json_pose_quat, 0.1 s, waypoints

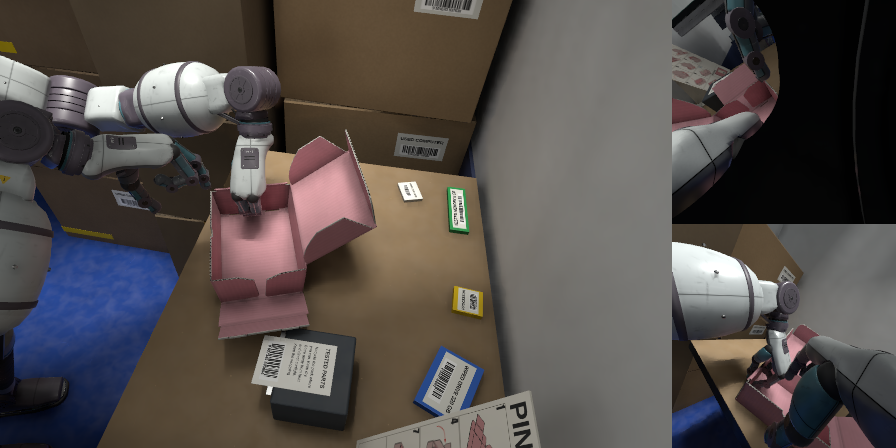R 654 39 885, 29 8 -95, 94 18 30, 52, tips 22 8 154, 22 106 154, 8 54 93. L 773 106 763, 1 17 -99, 10 98 17, 2, tips 21 -37 153, 26 -63 152, 9 -56 78. Base. Camera 808 -544 1415, 16 66 -74, 98 -18 5
{"right": {"position": [0.654, 0.039, 0.885], "rotation": [0.088, 0.629, 0.763, 0.123], "gripper": 0.052, "thumb": [0.022, 0.008, 0.154], "index": [0.022, 0.106, 0.154], "middle": [0.008, 0.054, 0.093]}, "left": {"position": [0.773, 0.106, 0.763], "rotation": [0.001, 0.049, 0.995, 0.084], "gripper": 0.002, "thumb": [0.021, -0.037, 0.153], "index": [0.026, -0.063, 0.152], "middle": [0.009, -0.056, 0.078]}, "base": [0.000, 0.000, 0.000]}

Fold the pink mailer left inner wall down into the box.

{"right": {"position": [0.657, 0.065, 0.871], "rotation": [0.105, 0.607, 0.774, 0.146], "gripper": 0.046, "thumb": [0.021, 0.011, 0.154], "index": [0.022, 0.103, 0.155]}, "left": {"position": [0.772, 0.107, 0.759], "rotation": [0.001, 0.050, 0.995, 0.081], "gripper": 0.000, "thumb": [0.021, -0.051, 0.150], "index": [0.027, -0.055, 0.150]}, "base": [0.000, 0.000, -0.001]}
